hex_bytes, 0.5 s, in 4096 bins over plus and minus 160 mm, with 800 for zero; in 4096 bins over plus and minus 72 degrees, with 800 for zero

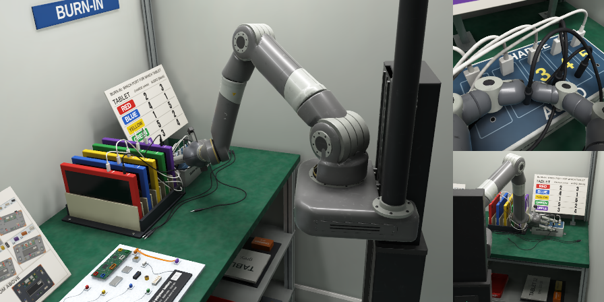R -208 767 1653, -50 42 76, 83 -2 55, 1, tips 0 -14 157, 30 107 171, 0 10 159, -30 105 172. Base. Camera 854, -2 41 91, 100 6 0

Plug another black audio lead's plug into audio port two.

7D27F781B800800800FFF80080080080080080080080080080079A82A800800800
